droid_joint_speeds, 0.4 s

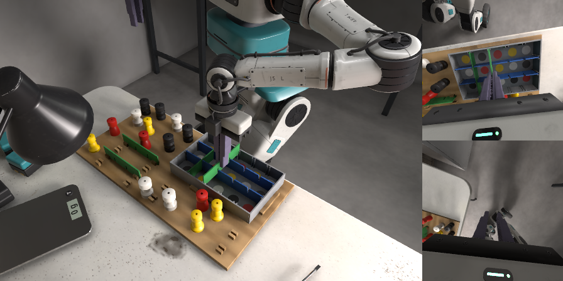R joints 91 69 -72 132 -77 103 -58, 318 -269 210, 0 0 -100, -84 -54 0, 24. L joints 93 81 -105 126 83 -80 66, 338 348 69, -1 0 -100, -35 94 0, 2. Torso joints 302. Base. Camera 637 828 669, -36 -64 -68, -87 49 -1

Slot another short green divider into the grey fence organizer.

[-0.01, 0.00, 0.00, 0.00, -0.01, -0.01, 0.00, 0.82, 0.01, -0.04, -0.20, -0.04, -0.10, 0.16, 0.02, 1.00, 0.003, 0.000, 0.000, 0.000]
